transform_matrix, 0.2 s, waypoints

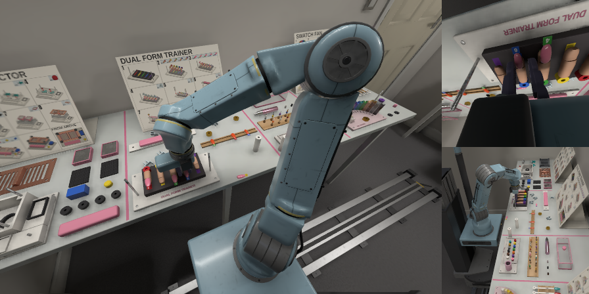R 327 141 58, 1 0 -100, 0 100 0, 20. Base. Camera 12 154 502, 61 -25 -75, -38 -92 0
matrix: -1.000 0.005 0.008 0.327 0.005 1.000 0.001 0.141 -0.008 0.001 -1.000 0.058; gripper: 0.020
base: 0.000 0.000 0.000

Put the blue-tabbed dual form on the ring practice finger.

matrix: -1.000 0.005 0.008 0.327 0.005 1.000 0.002 0.141 -0.008 0.002 -1.000 0.062; gripper: 0.027
